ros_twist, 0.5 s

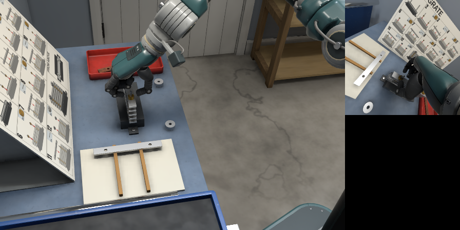R 466 -432 91, 0 0 -100, 92 -39 0, 15, tips 18 26 106, 17 68 107, 6 44 74, -10 41 66, -22 39 60. Camera 825 211 782, -42 -56 -72, -82 57 5

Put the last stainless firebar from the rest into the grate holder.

twist: {linear: {x: 0.029, y: 0.039, z: 0.079}, angular: {x: 0.00, y: 0.01, z: 0.00}}
gripper: {position: 0.014}
thumb: {thumb_x: 0.000, thumb_y: 0.000, thumb_z: 0.000}
index: {index_x: 0.000, index_y: 0.000, index_z: 0.000}
middle: {middle_x: 0.000, middle_y: 0.000, middle_z: 0.000}
ring: {ring_x: 0.000, ring_y: 0.000, ring_z: 0.000}
little: {little_x: 0.000, little_y: 0.000, little_z: 0.000}
